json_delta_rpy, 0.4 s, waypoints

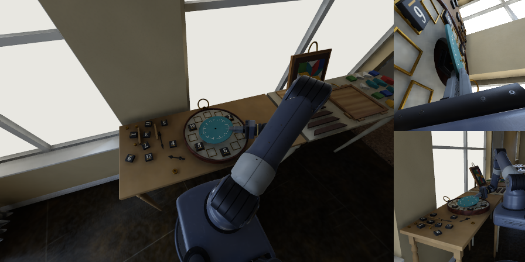R 410 -199 82, 49 84 -25, 12 22 97, 5. Base. Camera 10 130 734, 56 -18 -81, -30 -95 0

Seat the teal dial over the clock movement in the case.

{"arm": {"position": {"x": 0.7, "y": 0.6, "z": 0.0}, "rotation": {"roll": -0.3, "pitch": 0.1, "yaw": -0.1}, "grip": 0.16}, "base": {"forward": 0.1, "left": 0.1, "turn_left": 0.0}}
